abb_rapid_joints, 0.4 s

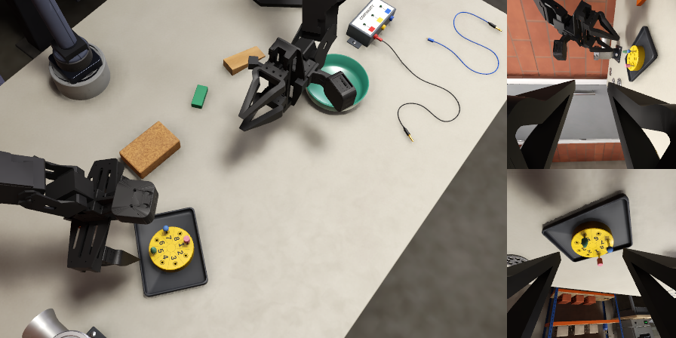R joints 53 6 116 -11 30 23, 338 -128 80, 36 32 -88, -63 78 3, 66. L joints 36 14 133 130 65 -67, 334 97 146, 18 -98 -4, 3 4 -100, 34. Camera 600 -196 807, -28 33 -90, 70 71 4
T_ROB_R: MoveAbsJ [53.4,6.2,116.2,-10.9,30.2,22.6], vmax, fine, tool0;
T_ROB_R: g_MoveTo 66.0;
T_ROB_L: MoveAbsJ [36.1,13.8,132.9,130.2,64.6,-67.2], vmax, fine, tool0;
T_ROB_L: g_MoveTo 34.4;

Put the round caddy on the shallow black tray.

T_ROB_R: MoveAbsJ [53.9,0.3,114.6,-10.3,37.4,22.1], vmax, fine, tool0;
